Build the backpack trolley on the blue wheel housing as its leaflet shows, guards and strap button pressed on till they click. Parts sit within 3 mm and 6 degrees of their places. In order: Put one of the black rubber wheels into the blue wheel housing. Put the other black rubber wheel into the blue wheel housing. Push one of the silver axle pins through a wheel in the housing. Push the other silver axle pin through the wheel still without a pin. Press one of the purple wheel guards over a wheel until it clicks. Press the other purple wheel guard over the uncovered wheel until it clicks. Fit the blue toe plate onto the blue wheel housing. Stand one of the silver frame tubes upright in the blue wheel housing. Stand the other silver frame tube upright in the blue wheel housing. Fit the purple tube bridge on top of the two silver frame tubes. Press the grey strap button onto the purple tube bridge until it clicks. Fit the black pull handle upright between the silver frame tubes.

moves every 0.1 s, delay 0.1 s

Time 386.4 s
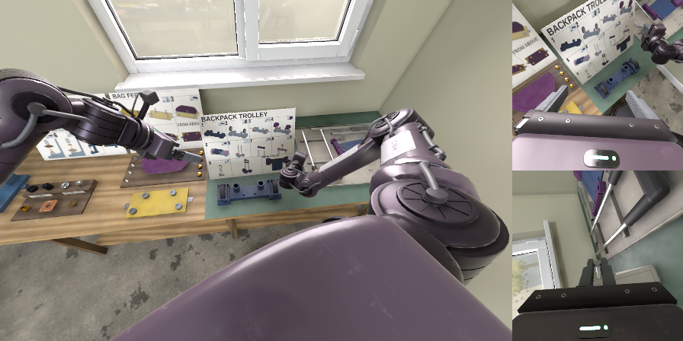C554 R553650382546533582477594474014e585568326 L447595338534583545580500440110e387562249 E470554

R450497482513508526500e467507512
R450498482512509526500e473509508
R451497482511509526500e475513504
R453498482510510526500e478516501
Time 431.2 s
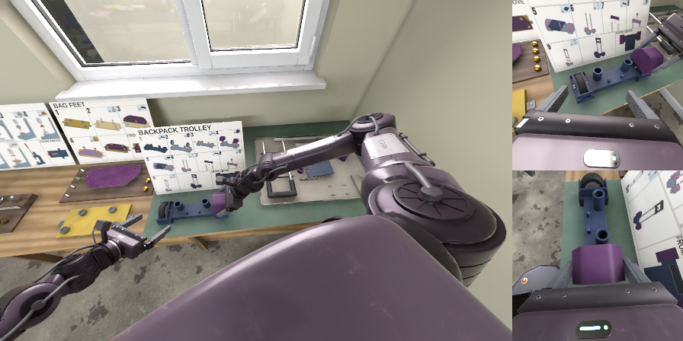C554 R462663327436577497489494599088e574573331 L412648302527560575594500466110e381569184 E470554

R499499501
R500500500499500499500
R500502499498500496500
R500502499497500494500
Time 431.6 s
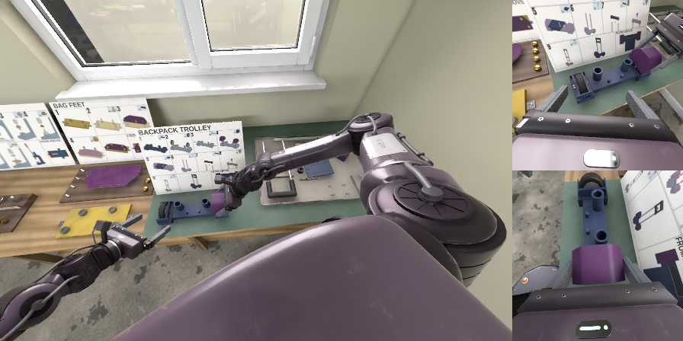C554 R461663327438578496489496599088e572574331 L412648302527560575594500466110e381569184 E470554

R500501500498500495500
R501502500499500497500
R502504499
R502504499
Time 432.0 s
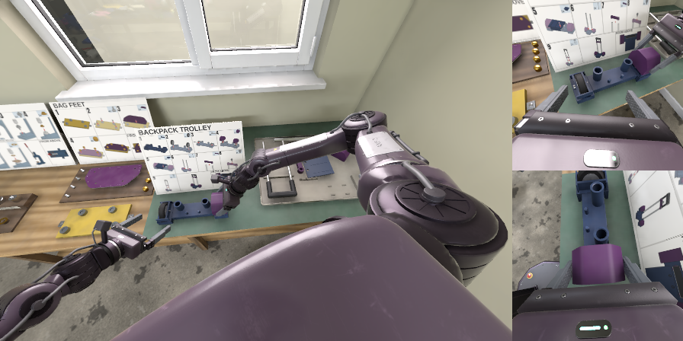C554 R461664327443582494489499599088e569573333 L412648302527560575594500466110e381569184 E470554

hold
R501500499
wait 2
R501503499
R501507499
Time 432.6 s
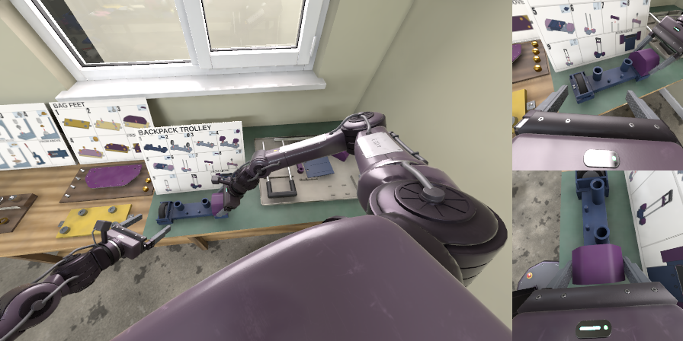C554 R461665327443582494489499599088e569574332 L412648302527560575594500466110e381569184 E470554

R501508500
R501508500
R501508499
R502512500
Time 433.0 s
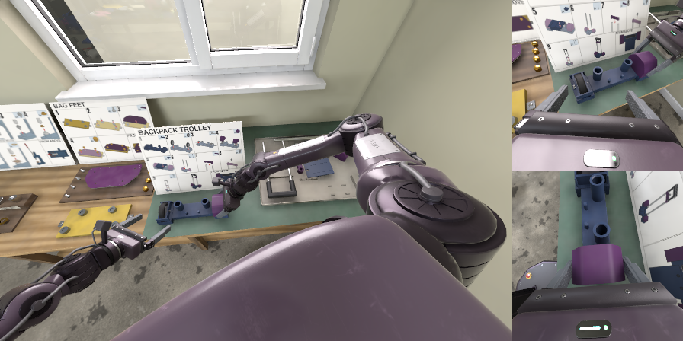C554 R461668327442581494489499599088e568575332 L412648302527560575594500466110e381569185 E470554

hold
R502511500500500499500
R502508500
R502504500
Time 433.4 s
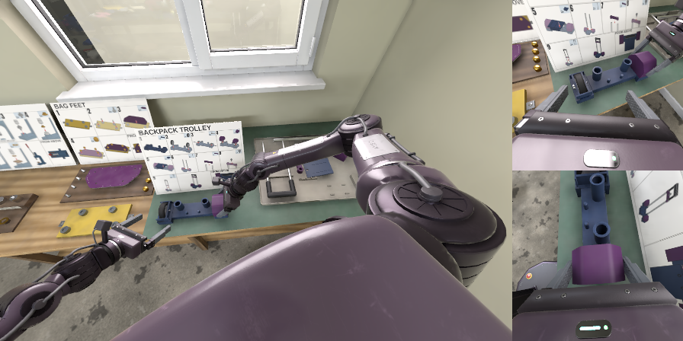C554 R461668328442581494489500599088e567576333 L411648303527560575594500466110e380570186 E470554

R501502500
R501500500
hold
hold
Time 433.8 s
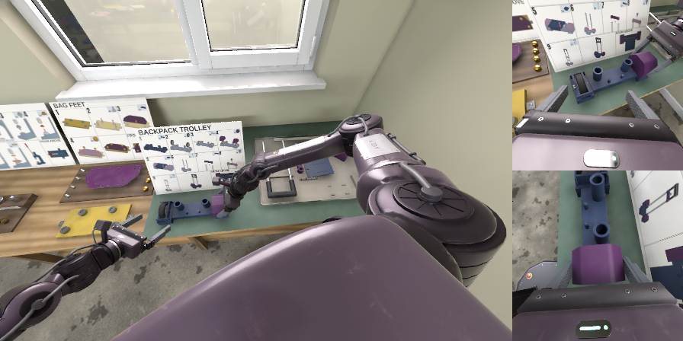C554 R461668327442581494489500599088e568575332 L411648302527560575594500466110e381569185 E470554

hold
R501500499500501499512
hold
hold
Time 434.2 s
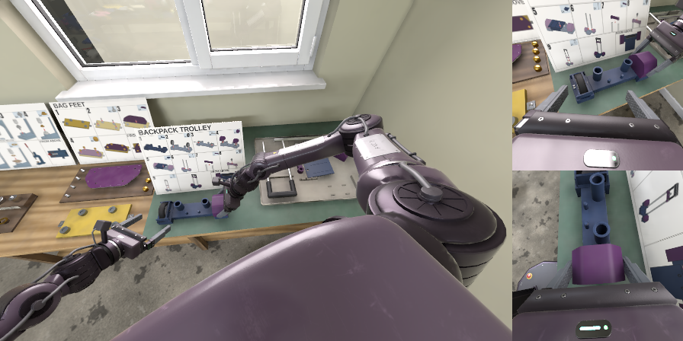C554 R461668327442581494489500599088e568575332 L412648302527560575594500466110e381569184 E470554

hold
R501499500
hold
hold
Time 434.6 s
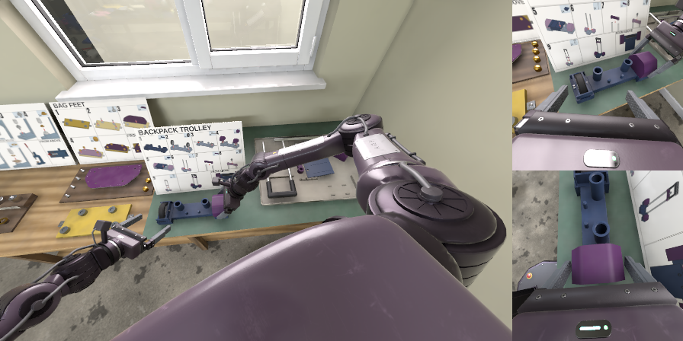C554 R461668327443582494489500599100e568575332 L412648302527560575594500466110e381569184 E470554

hold
R503492500 L497498496501500500500
R505483500 L492497491
R507475500 L485495485501499500500
R510471503500501500500e512482501 L478494480502498499500
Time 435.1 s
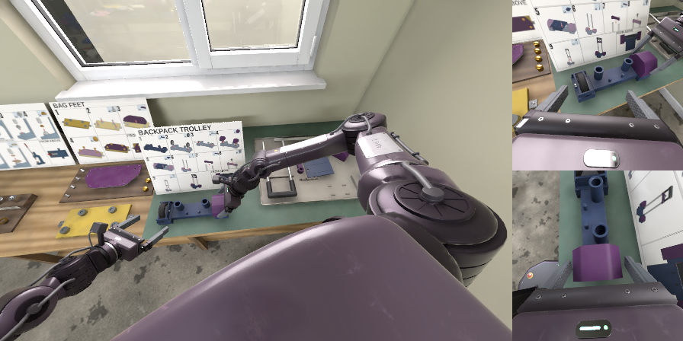C554 R462665327443582494490500599100e570574332 L410647300527560575594500466110e381567183 E470554

R519472516499506498500 L476493477503498499500
R528475531498512497500 L477493478
R534478539497516496500 L483495483501499500500
R537480542496518496500 L489497490501499500500
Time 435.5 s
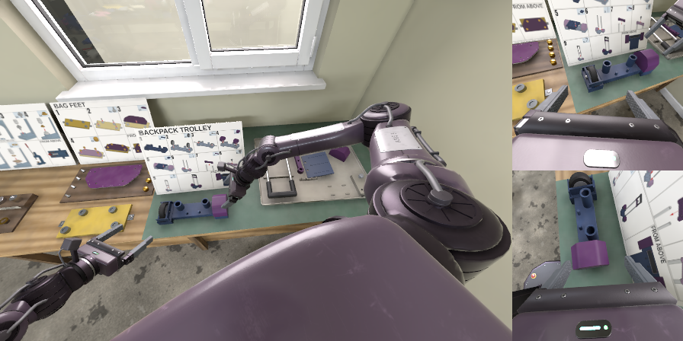C554 R470653335445583499499501600100e578566331 L400645292526557578595500468110e382559177 E470554

R540484542496520496500 L495498495
R544488539497522495500 L499499498
R547492536497523495500
R550495533497524495500
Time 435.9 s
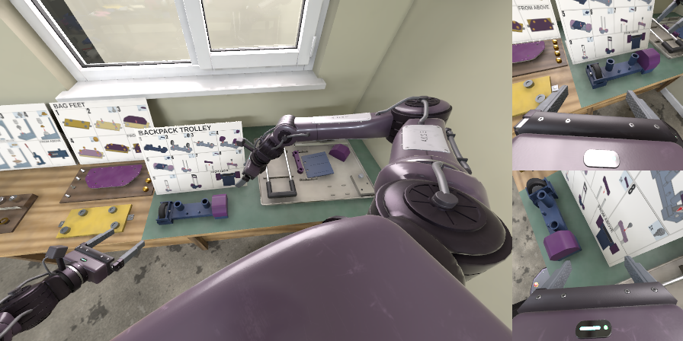C554 R487646353451587510530506595100e589560326 L396644289525557579595500469110e382556175 E470554

R553499531497526495500
R555502529498526496500
R555504527498526496500
R556505526499527496500
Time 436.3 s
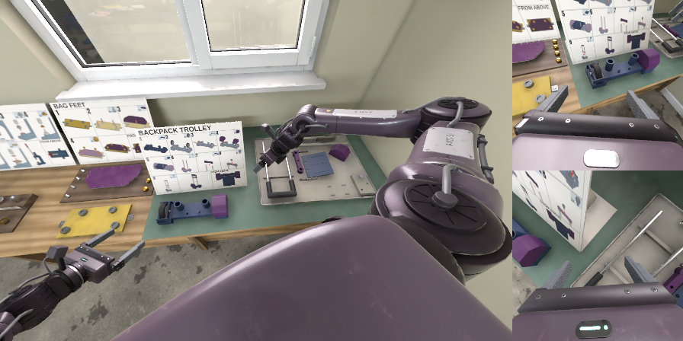C554 R510645367464590522564507577100e598557319 L396644289525557578595500469110e382556175 E470554

R557508524500527496500
R558509522500527497500
R557509521501527497500
R558510520502527497500
